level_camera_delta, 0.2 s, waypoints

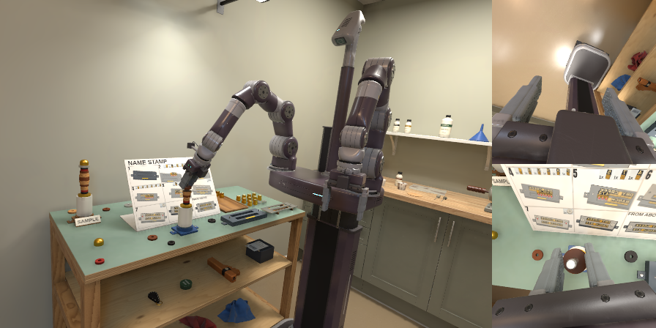R -214 302 1097, -44 85 29, 53 -1 85, 33. L 318 261 804, 1 100 1, -82 0 58, 94. Base. Camera 1363, 2 18 98, 100 -10 0

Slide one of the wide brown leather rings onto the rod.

R500509500500500500518 L500500501500501500500 B499500500
